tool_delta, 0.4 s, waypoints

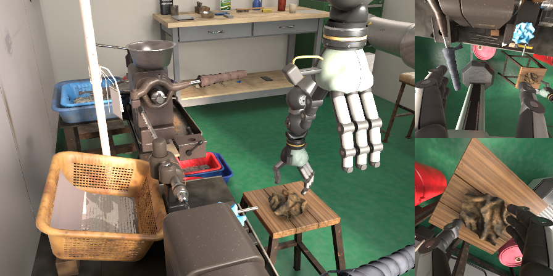R 284 713 1122, 0 100 -1, 86 0 -52, 83, tips 0 -51 146, 23 50 147, 0 50 147, -23 50 147. L 193 261 544, 0 100 0, -31 0 95, 126, tips 0 76 145, 23 -74 147, 0 -74 147, -23 -74 147. Camera 1342, -1 43 90, 100 2 0

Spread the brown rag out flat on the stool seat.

R502499498500500500531t500484500i500515500m500515500r500515500 L500500500
